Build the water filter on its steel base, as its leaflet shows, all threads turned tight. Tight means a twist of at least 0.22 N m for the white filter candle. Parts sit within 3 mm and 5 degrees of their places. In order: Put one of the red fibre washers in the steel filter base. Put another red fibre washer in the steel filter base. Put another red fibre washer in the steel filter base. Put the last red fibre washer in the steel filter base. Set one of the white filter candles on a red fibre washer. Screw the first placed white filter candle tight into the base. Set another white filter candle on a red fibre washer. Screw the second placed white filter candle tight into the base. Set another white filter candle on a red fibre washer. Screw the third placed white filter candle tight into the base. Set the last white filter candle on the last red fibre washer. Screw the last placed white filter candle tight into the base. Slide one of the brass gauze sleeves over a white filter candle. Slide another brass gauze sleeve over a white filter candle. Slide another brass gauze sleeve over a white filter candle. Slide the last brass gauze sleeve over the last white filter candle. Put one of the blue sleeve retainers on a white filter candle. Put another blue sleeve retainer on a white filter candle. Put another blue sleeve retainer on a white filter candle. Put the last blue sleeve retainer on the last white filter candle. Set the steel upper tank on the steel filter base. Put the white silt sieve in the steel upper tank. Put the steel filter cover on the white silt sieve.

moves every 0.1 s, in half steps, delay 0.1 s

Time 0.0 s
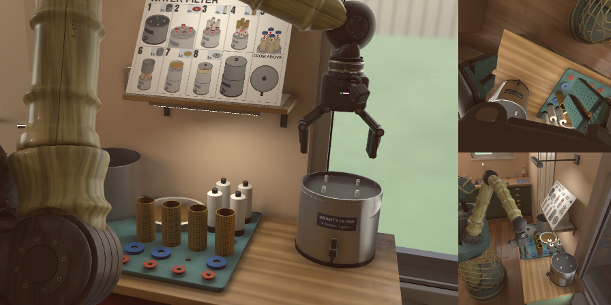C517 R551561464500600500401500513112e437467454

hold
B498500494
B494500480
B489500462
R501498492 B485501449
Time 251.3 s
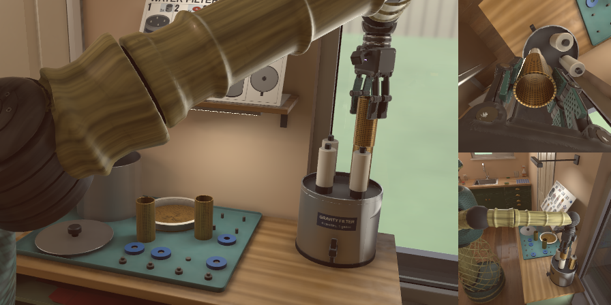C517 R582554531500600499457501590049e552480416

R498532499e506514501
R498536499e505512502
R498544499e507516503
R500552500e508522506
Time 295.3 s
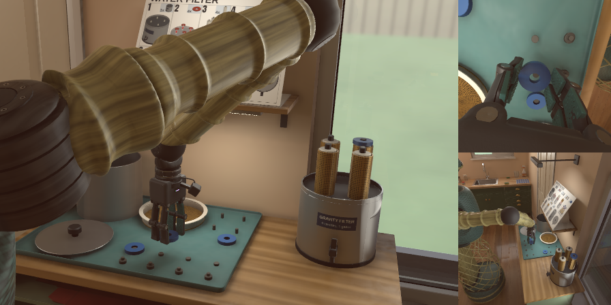C517 R469628521500600501446500416048e535497452

R582430484e552468425
R584432485e547470425
R585434488e545474426
R584436490e539478428
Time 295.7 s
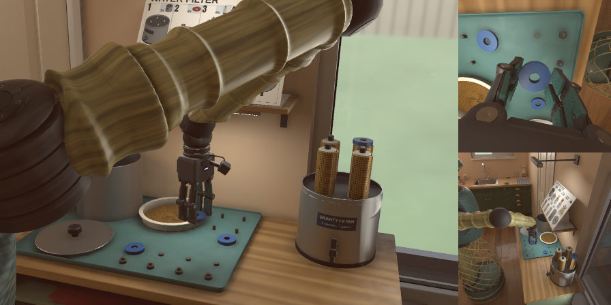C517 R485615518500600500446500416048e546490435

R586434490e536482431
R587434493e533484432
R585434497e530488434
R584434499
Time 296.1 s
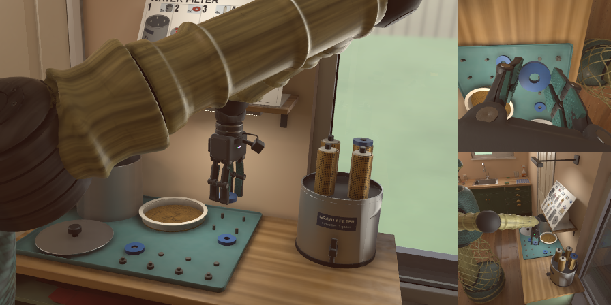C517 R504600516500600500446500416048e554487419

R583432500
R582434502
R584434503e515496456
R587434506e515500463
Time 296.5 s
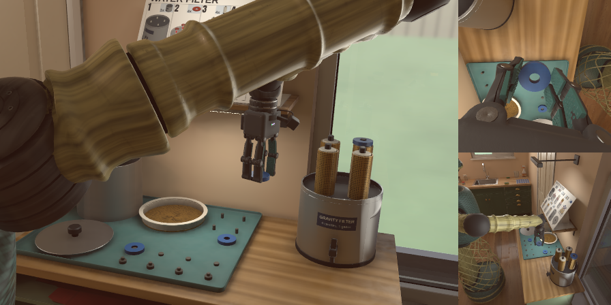C517 R522585516500600500446500416048e558485407

R586440508e510498469
R589444512e505498478
R590448514e504500486
R592454520e503502499
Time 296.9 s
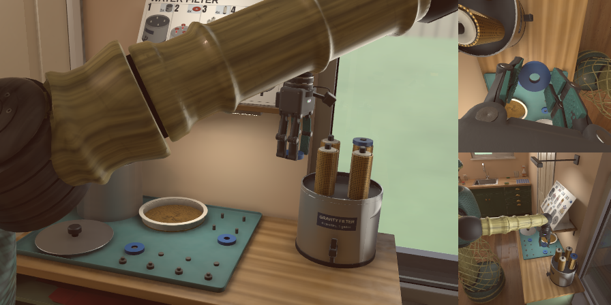C517 R545571518500600500446500416048e559485402

R597464524
R600480532
R600492536
R595502538e494524541
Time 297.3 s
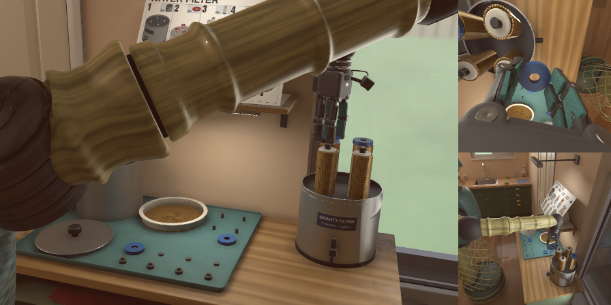C517 R567565525499600499446499416048e559487407

R586510539
R564516529
R536516518
R512510508
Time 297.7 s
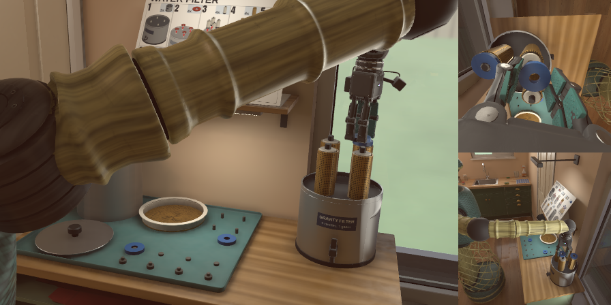C517 R581568531499600499446499416048e558492415

R502502501
hold
hold
R496508498
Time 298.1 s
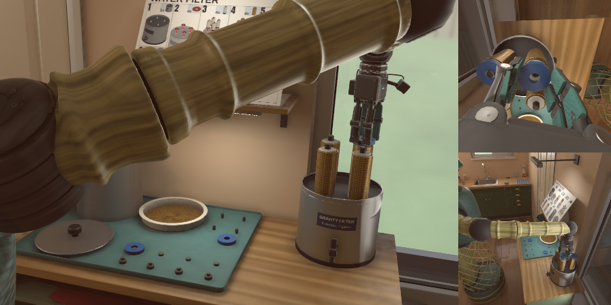C517 R582569531500600500446500416048e558492415

R495516498
R496520498
R498518499503498499500
R498518499
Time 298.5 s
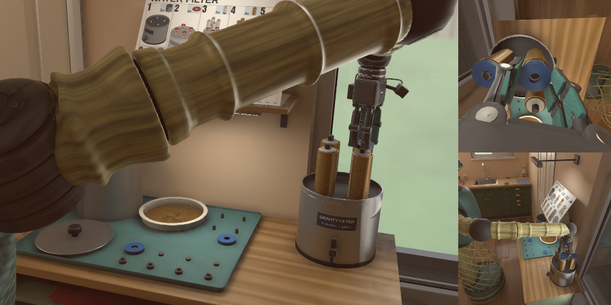C517 R582572531500600500446500416048e558493414

R498514499500500500500
hold
R497500501
hold
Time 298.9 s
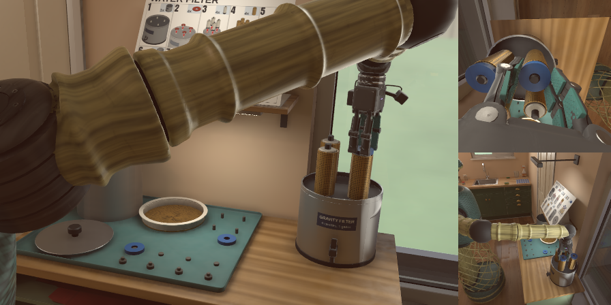C517 R582575531500600500446500416048e558494415

hold
R498500499500500500512
hold
hold
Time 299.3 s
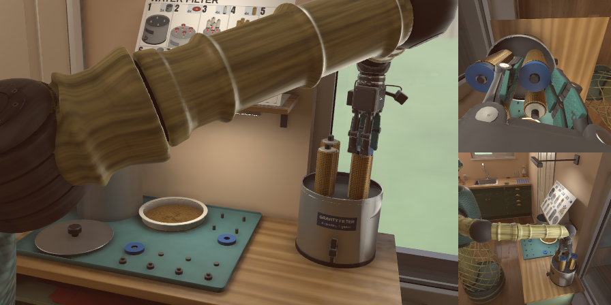C517 R582575531500600500446500416061e558494415

hold
R494490499
R488478497
R469468486e504486476
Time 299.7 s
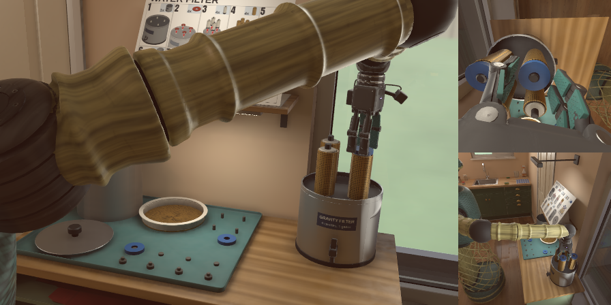C517 R581573531500600500446501416060e558493414

R441464471e508478458
R417472460e508472453
R406484460e506476457
R401502466e504484467
